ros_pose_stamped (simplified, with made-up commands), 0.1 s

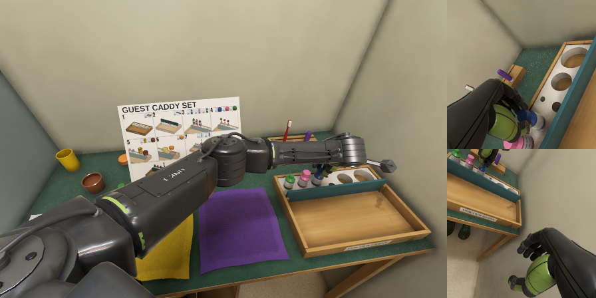R 386 -382 195, -1 -2 -100, 97 24 -1, 42, tips 15 18 124, 21 75 125, 4 75 125, -12 76 122, -28 78 109. L 650 -25 105, 6 8 -99, -99 -15 -7, 16, tips 16 -31 124, 22 -61 125, 4 -62 125, -12 -57 122, -27 -58 109. Base. Head 30 42. Camera 95 39 609, 64 37 -67, 50 -87 0
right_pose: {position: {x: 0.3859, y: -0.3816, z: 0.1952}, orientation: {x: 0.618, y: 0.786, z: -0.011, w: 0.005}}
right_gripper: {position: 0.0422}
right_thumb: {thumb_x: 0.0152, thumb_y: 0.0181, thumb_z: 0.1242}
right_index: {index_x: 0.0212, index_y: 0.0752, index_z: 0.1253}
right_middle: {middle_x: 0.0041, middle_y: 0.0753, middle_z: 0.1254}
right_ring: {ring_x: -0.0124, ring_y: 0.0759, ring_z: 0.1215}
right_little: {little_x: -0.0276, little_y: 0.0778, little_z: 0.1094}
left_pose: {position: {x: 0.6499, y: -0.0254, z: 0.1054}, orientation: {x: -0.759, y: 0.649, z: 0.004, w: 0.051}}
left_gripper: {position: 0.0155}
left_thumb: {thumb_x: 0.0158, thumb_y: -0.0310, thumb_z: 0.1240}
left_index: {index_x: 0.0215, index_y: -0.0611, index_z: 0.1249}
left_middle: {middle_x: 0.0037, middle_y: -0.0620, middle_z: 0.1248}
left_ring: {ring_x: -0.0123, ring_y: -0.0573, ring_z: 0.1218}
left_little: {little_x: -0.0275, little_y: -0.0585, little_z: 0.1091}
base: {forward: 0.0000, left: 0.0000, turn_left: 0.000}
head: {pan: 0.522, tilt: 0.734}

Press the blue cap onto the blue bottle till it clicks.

right_pose: {position: {x: 0.3860, y: -0.3815, z: 0.1952}, orientation: {x: 0.618, y: 0.786, z: -0.011, w: 0.005}}
right_gripper: {position: 0.0423}
right_thumb: {thumb_x: 0.0154, thumb_y: 0.0175, thumb_z: 0.1242}
right_index: {index_x: 0.0212, index_y: 0.0752, index_z: 0.1252}
right_middle: {middle_x: 0.0041, middle_y: 0.0758, middle_z: 0.1254}
right_ring: {ring_x: -0.0123, ring_y: 0.0757, ring_z: 0.1215}
right_little: {little_x: -0.0277, little_y: 0.0784, little_z: 0.1094}
left_pose: {position: {x: 0.6499, y: -0.0247, z: 0.1022}, orientation: {x: -0.759, y: 0.649, z: 0.004, w: 0.051}}
left_gripper: {position: 0.0007}
left_thumb: {thumb_x: 0.0165, thumb_y: -0.0457, thumb_z: 0.1198}
left_index: {index_x: 0.0205, index_y: -0.0540, index_z: 0.1225}
left_middle: {middle_x: 0.0043, middle_y: -0.0551, middle_z: 0.1220}
left_ring: {ring_x: -0.0123, ring_y: -0.0570, ring_z: 0.1218}
left_little: {little_x: -0.0274, little_y: -0.0584, little_z: 0.1091}
base: {forward: -0.0001, left: 0.0000, turn_left: 0.000}
head: {pan: 0.519, tilt: 0.734}
